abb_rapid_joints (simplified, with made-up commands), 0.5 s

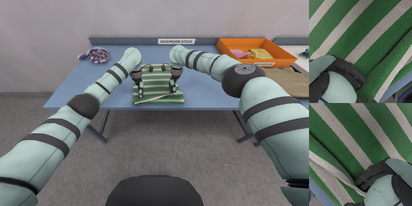R joints 102 27 -99 40 148 -103 57, 591 -107 839, -74 -8 -67, 66 7 -74, 34, tips 13 16 104, 17 63 105, 4 63 105. L joints 80 19 -35 51 111 -140 96, 572 75 839, -74 -7 -67, -67 -7 74, 33, tips 13 -16 105, 17 -62 105, 4 -62 105. Torso joints 173. Base. Head 0 40. Camera 192 0 1279, 60 0 -80, 0 -100 0
T_ROB_R: MoveAbsJ [102.2,26.6,-98.9,40.3,147.8,-102.8,56.9], v10, fine, tool0;
T_ROB_R: g_MoveTo 34.1;
T_ROB_R: Set_thumb [12.8,16.0,104.3];
T_ROB_R: Set_index [17.4,62.9,105.3];
T_ROB_R: Set_middle [3.7,62.5,105.0];
T_ROB_L: MoveAbsJ [79.8,18.9,-34.8,50.8,111.2,-140.4,96.4], v10, fine, tool0;
T_ROB_L: g_MoveTo 33.2;
T_ROB_L: Set_thumb [12.6,-16.5,104.9];
T_ROB_L: Set_index [17.5,-62.3,105.5];
T_ROB_L: Set_middle [3.6,-62.3,105.4];
Set_torso [172.8];
Set_base [0.0,0.0,0.0];
Set_head [0.0,40.2];

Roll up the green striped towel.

T_ROB_R: MoveAbsJ [102.8,28.2,-98.7,43.2,144.9,-98.9,56.6], v30, fine, tool0;
T_ROB_R: g_MoveTo 33.8;
T_ROB_R: Set_thumb [12.8,16.2,104.3];
T_ROB_R: Set_index [17.5,62.8,105.3];
T_ROB_R: Set_middle [3.4,63.1,105.0];
T_ROB_L: MoveAbsJ [79.7,19.4,-34.5,52.5,108.8,-138.8,95.5], v20, fine, tool0;
T_ROB_L: g_MoveTo 33.4;
T_ROB_L: Set_index [17.6,-62.0,105.8];
T_ROB_L: Set_middle [3.6,-62.8,105.4];
Set_head [-0.1,40.2];
